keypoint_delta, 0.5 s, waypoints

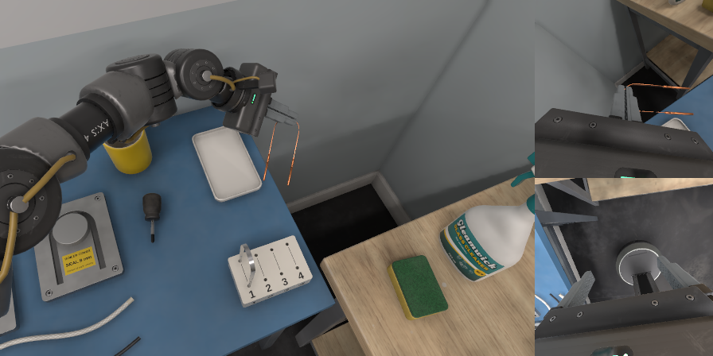R 123 518 -152, 0 100 0, 50 0 -86, 110. L 82 540 440, 78 61 15, -27 53 -80, 1. Camera 674, 7 86 50, 100 -8 0

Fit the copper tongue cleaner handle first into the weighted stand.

R500500499500499501500500501 L537496427531456463539436451
